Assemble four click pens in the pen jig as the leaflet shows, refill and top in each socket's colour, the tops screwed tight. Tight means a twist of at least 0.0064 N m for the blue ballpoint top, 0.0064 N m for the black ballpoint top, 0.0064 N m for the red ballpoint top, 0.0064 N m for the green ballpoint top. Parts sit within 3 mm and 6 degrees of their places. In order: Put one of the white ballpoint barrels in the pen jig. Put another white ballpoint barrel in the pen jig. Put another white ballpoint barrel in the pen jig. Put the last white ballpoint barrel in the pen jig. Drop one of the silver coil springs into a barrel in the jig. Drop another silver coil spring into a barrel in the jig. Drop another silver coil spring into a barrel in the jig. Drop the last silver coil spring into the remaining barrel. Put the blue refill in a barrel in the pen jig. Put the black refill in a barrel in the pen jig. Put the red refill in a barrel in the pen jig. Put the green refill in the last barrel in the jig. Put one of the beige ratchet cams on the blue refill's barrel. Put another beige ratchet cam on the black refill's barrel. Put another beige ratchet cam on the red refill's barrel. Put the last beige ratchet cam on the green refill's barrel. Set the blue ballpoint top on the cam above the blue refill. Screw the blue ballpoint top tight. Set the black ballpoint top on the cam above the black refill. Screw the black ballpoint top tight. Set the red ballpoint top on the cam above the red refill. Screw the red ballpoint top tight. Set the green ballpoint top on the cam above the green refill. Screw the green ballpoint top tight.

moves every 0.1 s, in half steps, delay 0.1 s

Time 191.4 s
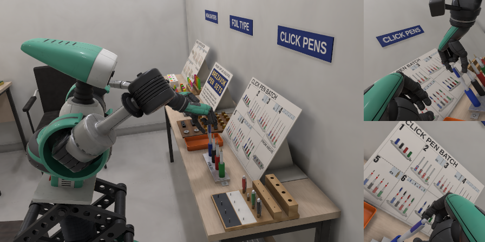C523 R513625521525597502596475509018t515525624i516572626m506544574r490540566l478539559e474558436 L500625560551574455437567540008t515465625i521442625m504441626r488441622l472439610e384598623

R508496515497486528500i500498500
R505496513497486524500
R503496506498492516500
R502498502e500500502
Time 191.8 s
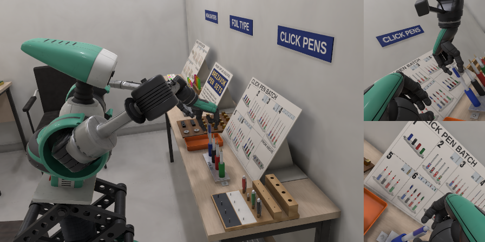C523 R514625523506600501598494518016t515525624i516569625m506544574r490540566l478539559e476561434 L500625560551574455437567540008t515465625i521442625m504441626r488441622l472439610e384598623

Re496494502
hold
hold
R495498487501502488500
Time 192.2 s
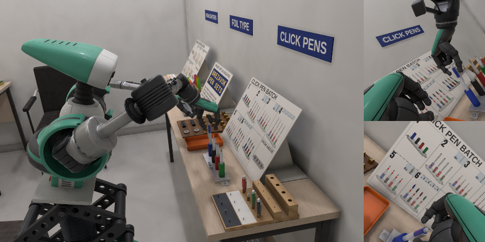C523 R515624523503600500598497520016t515525624i516569625m506544574r490540566l478539559e476561434 L500626560551574455437567540008t515465625i521442625m504441626r488441622l472439610e384599623

R491498475505506476500
R481498470505506470500
R473498475505506470500
R468500484505506472500
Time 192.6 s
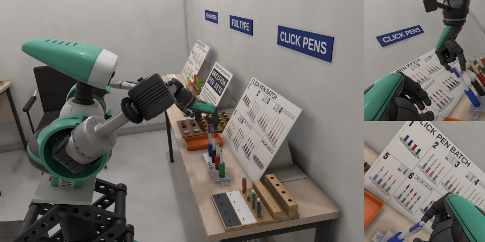C523 R513624520516599503597484517016t515525624i516569625m506544574r490540566l478539559e474559431 L500625560551574455437567540008t515465625i521442625m504441626r488441622l472439610e384599623

R466504494503506472500e490480515
R472504501503506472500e492482531
R479506506503506474500
R489504505502504484500
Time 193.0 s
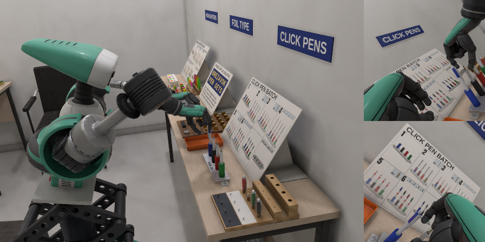C523 R508624518535593505593464512016t515525624i516569625m506544574r490540566l478539559e472555433 L500625560551574455437567540008t515465625i521442625m504441626r488441622l472439610e384599623

R496502504
hold
hold
hold
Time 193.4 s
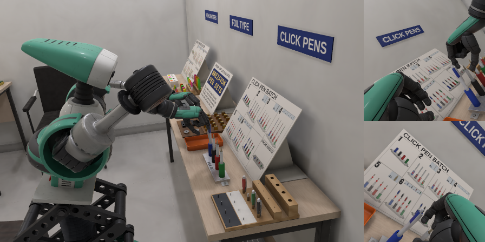C523 R507625518542591505590458510016t515525624i516569625m506544574r490540566l478539559e472555436 L500625560551574455437567540008t515465625i521442625m504441626r488441622l472439610e384599623

R500500504
R501500508
R498500516498500498500
R493500521
R495500522500500500500
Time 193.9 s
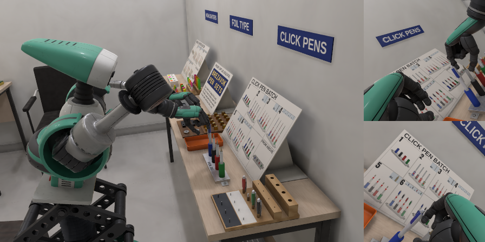C523 R507625520542590504590457510016t515525624i516569625m506544574r490540566l478539559e473555439 L500625560551574455437567540008t515465625i521442625m504441626r488441622l472439610e384599623

R500498520
R508500515
R513500512
R515500506
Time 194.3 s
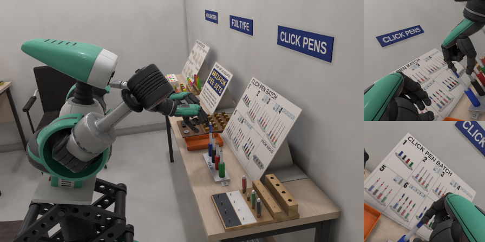C523 R507625524542591504590458510016t515525624i516568625m506544574r490540566l478539559e473556442 L500625560551574455437567540008t515465625i521442625m504441626r488441622l472439610e384599623

R518500500e498498500
R517500492
R512500487
R506498483
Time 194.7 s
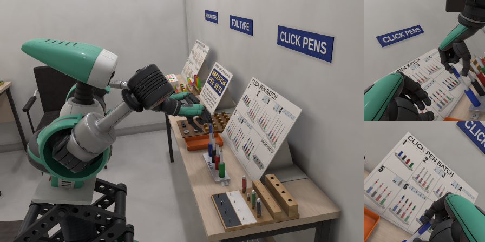C523 R510625524542591504590458510016t515525624i516568625m506544574r490540566l478539559e473556442 L500625560551574455437567540008t515465625i521442625m504441626r488441622l472439610e384599623

R500500480i499500500
R492500481
R485500486
R483500494i500498500
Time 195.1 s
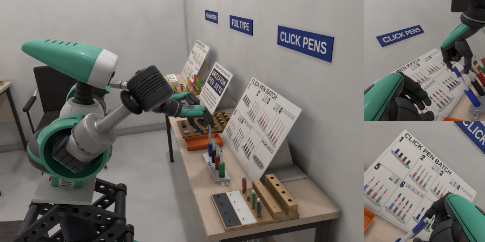C523 R511625521542591505590458510017t515525624i515570625m506544574r490540566l478539559e473556438 L500625560551574455437567540008t515465625i521442625m504441626r488441622l472439610e384599623

R482498502
R483500508
R486500515
R492500517
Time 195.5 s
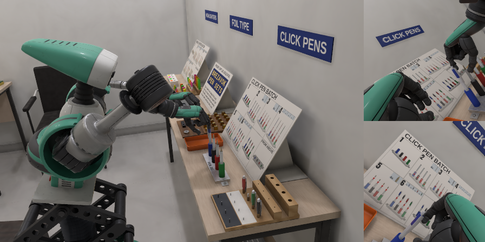C523 R507625520542591504590458510016t515525624i515569626m506544574r490540566l478539559e473555438 L500625560551574455437567540008t515465625i521442625m504441626r488441622l472439610e384599623

R500500520
R508500517e500500518
R513500512i500501500e499498512
R516498504
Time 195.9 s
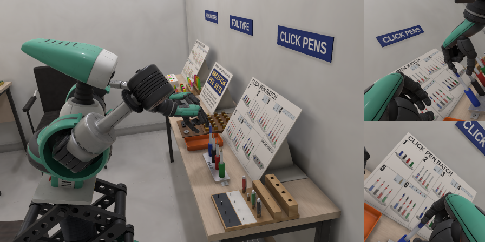C523 R507625524542591504590458510016t515525624i515568625m506544574r490540566l478539559e473556442 L500625560551574455437567540008t515465625i521442625m504441626r488441622l472439610e384599623

R518500498
R517500492
R512500487
R506500483
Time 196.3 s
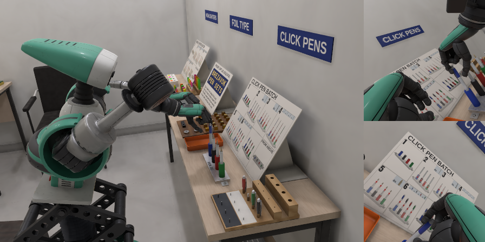C523 R510625524542591504590458510016t515525624i515568625m506544574r490540566l478539559e474556442 L500625560551574455437567540008t515465625i521442625m504441626r488441622l472439610e384599623

R502498480
R505498478499492510500
R512496483495482522500
R519494490495476528500i499499500
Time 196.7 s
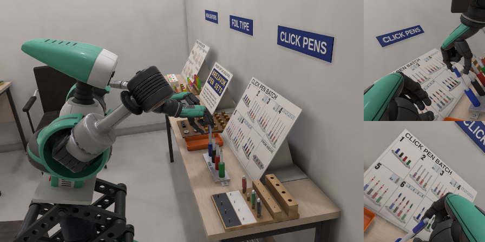C523 R511625521540592505591460512016t515525624i515569626m506544574r490540566l478539559e474556437 L500625560551574455437567540008t515465625i521442625m504441626r488441622l472439610e384599623

R522494501495474530500e499508460
R519494508493474527500
R513494514491476527500
R504496515491476527500
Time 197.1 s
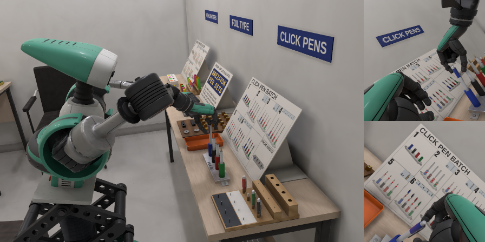C523 R515625521518598505593481532016t515525624i515569626m506544574r490540566l478539559e474559428 L500625560551574455437567540008t515465625i521442625m504441626r488441622l472439610e384598623

R503496512491478525500
R501496508494484515500
hold
hold
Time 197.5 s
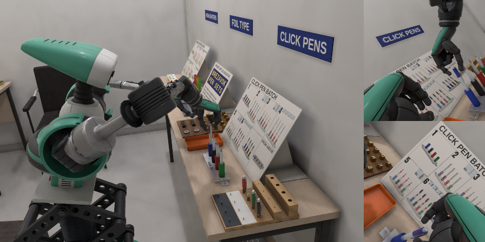C523 R515624523504600501590496543016t515525624i515569626m506544574r490540566l478539559e475561428 L500625560551574455437567540008t515465625i521442625m504441626r488441622l472439610e384598623

hold
hold
Rt500502500i501496500
R500498496t500504500i501494500
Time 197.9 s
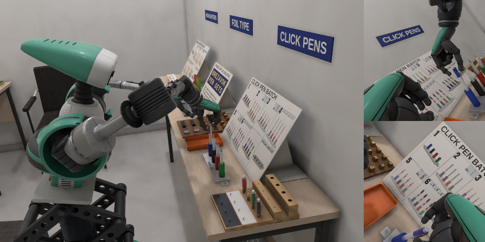C523 R515624523504600501590496544015t515526624i515568626m506544574r490540566l478539559e475561428 L500625560551574455437567540008t515465625i521442625m504441626r488441622l472439610e384598623

R501498494t500504500i501494500
R501498494t500504500i500494500
Rt500504500i500494500
Ri500494500
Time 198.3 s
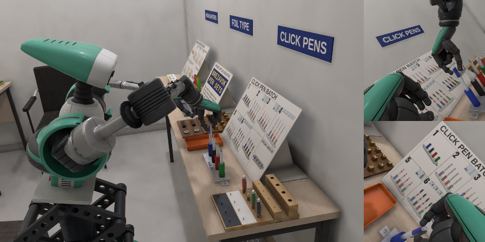C523 R515624522504600501590496544008t515530624i516561626m506544574r490540566l478539559e475561427 L500625560551574455437567540008t515465625i521442625m504441626r488441622l472439610e384598623

R500500500t500504500i501493500
Rt500504500i501493499
Rt500504500i501494499
R500502500t500503499i501495498
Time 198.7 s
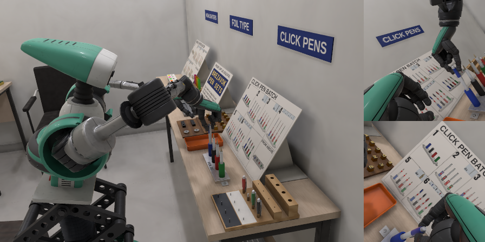C523 R515624522504600501590496544002t516533625i516555626m506544574r490540566l478539559e475561427 L500625560551574455437567540008t515465625i521442625m504441626r488441622l472439610e384598623

R500504500t500505498i501494498m501500497r500500497l501500498
R500506500t500507498i501493498
R500506500t500508498i501493498m500500497r500500497l501500497
R500508502i501492498m500500497r500500497
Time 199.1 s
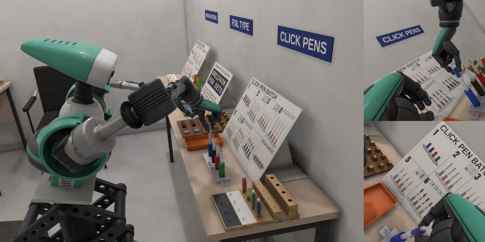C523 R515624522504600501590496544000t515534624i517554626m507544571r490540563l479539558e475561427 L500625560551574455437567540008t515465625i521442625m504441626r488441622l472439610e384598623

R502508504t501508498i501491497m500500497l500500498
R502508504t501509498i501490497m500500497r500500497l500500498
R500508502500506502500t502510497i502489496m500500497r500500497l500500498
R498508502502532502500t502511497m500500497l500501498
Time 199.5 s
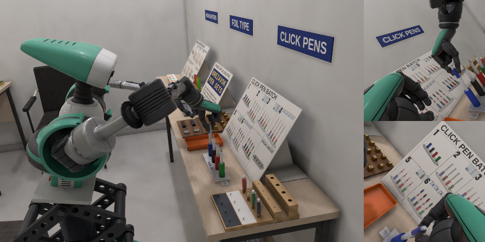C523 R515625523504600502590496543000t515534624i516553626m506544567r490540560l479539555e476561428 L500625560551574455437567540008t515465625i521442625m504441626r488441622l472439610e384598623

R498506502502560502500m500500497r500501498l500501498
R498506502502578502500t502510497m500500497l500501498
R498506502502584502500
R498506502502584500500t503510497m500501498r499501498l500501498
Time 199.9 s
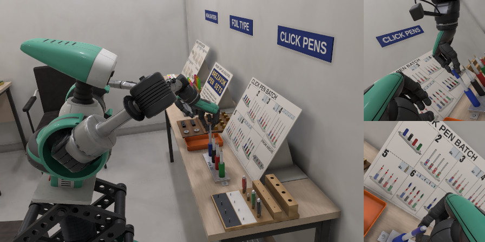C523 R515625523503600502600497504000t514534624i517553626m506544564r491541558l479540552e476559436 L500625560551574455437567540008t515465625i521442625m504441626r488441622l472439610e384598623

R498504502502582500500
R498504502502582502500t505510497r499501499l500501499
R498506502502578502500
R498506504500552500500t508510497r500501500
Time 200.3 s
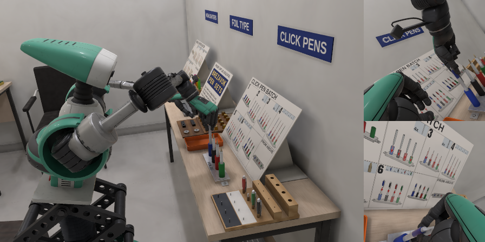C523 R515625522503600502586498449000t511535624i517552626m506545563r490542556l478542551e475560450 L500625559551574455437567540008t515465625i521442625m504441626r488441622l472439610e384598623

hold
hold
R500504504500502502500
hold
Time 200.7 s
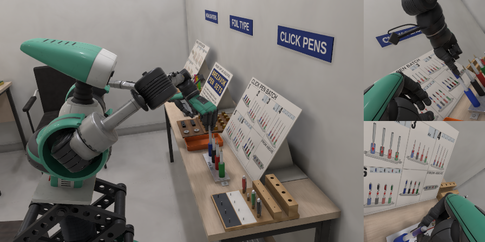C523 R515625522504600501577498436000t512535624i517553626m506545563r490543556l478542551e475561456 L500625559551574455437567540008t515465625i521442625m504441626r488441622l472439610e384598623

hold
hold
R500504502t504505499i500495498e496494502
Rt499500500i500499500
R500502502t500499500i500501500
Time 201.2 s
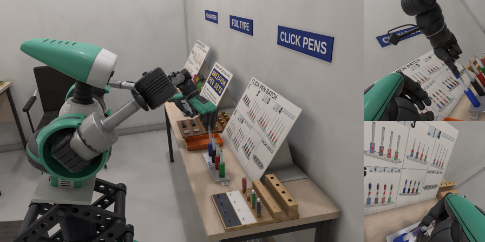C523 R515625522503600501577498436000t512535624i517553626m506545563r490543556l478542551e475561456 L500625559551574455437567540008t515465625i521442625m504441626r488441622l472439610e384598623

Rt500498500i500501500
Rt501497500i500502499
R500498500t501497500i500502500
R500482500t502491500i499513499m500499504r500499502l500499503
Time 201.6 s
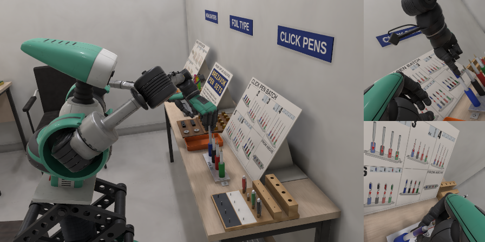C523 R515626523503600501577498436003t511532624i516555626m506545563r490543556l478542551e475561457 L500625560551574455437567540008t515465625i521442625m504441626r488441622l472439610e384598623

R500460498t502487500i499517499r500498506
R503442488t502483500i499519499m500499508l501498506
R507438473t502489500m500500505r500499503l500499503
R514458445500504500500t501496500m500500506r500500502l500500503
